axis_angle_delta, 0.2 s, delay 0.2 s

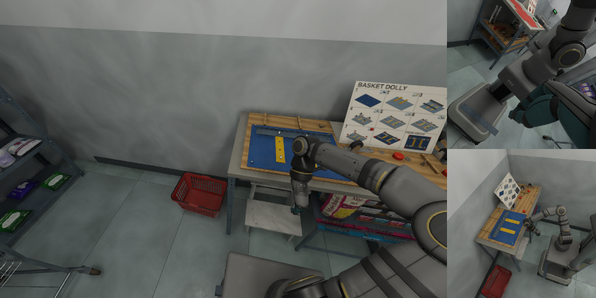R 324 -11 951, 3 0 -100, -100 0 -3, 0, tips 19 35 104, 15 44 105, 5 41 105. Base. Head 11 45. Camera 19 175 1496, 69 14 -71, 19 -98 0

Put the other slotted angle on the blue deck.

position: -0.1 0.0 0.0; rotation: 0.39 0.92 0.02 0.1; thumb: -0.1 0.2 -0.1; index: 0.0 -0.1 0.0; middle: 0.0 -0.2 -0.1
base: -10.7 2.0 0.0
